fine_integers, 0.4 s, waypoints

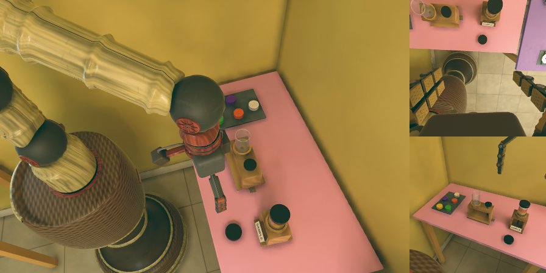R 417 -300 431, -1 0 -100, -1 -100 0, 131. Base. Camera 369 -556 1035, 11 52 -85, 93 -35 -9
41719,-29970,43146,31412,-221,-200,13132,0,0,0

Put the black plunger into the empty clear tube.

48243,-25432,36769,31380,-626,-4,7923,5,6,0
